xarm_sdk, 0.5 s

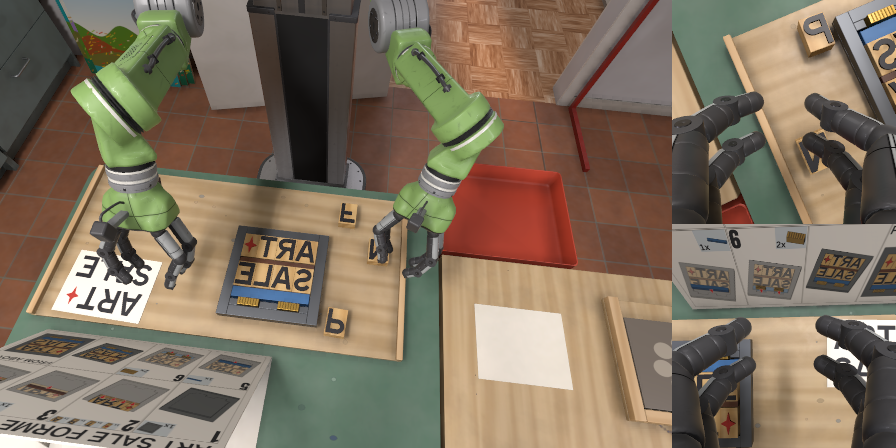R 650 -108 182, 50 0 -87, 0 -100 0, 49, tips 18 -33 147, 18 33 147, -18 33 147, -18 -33 147. L 552 273 122, 45 -21 -87, -42 -91 0, 31, tips 18 23 146, 18 -24 146, -18 -23 146, -18 24 147. Base. Camera 834 180 751, -47 -3 -88, -12 99 3
right.set_servo_cartesian([649.7, -108.3, 182.1, -180.0, -29.8, 0.3])
right.set_gripper_position(333)
right.move_thumb(18.4, -32.7, 146.7)
right.move_index(18.4, 32.8, 146.8)
right.move_middle(-18.4, 33.5, 146.6)
right.move_ring(-18.4, -33.0, 146.7)
left.set_servo_cartesian([552.2, 273.0, 122.2, -180.0, -29.7, -24.7])
left.set_gripper_position(209)
left.move_thumb(18.4, 23.2, 146.2)
left.move_index(18.4, -23.9, 146.4)
left.move_middle(-18.4, -23.5, 146.3)
left.move_ring(-18.4, 24.3, 146.8)
base.move(0.0, 0.0, 0.0)

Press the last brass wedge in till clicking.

finish()
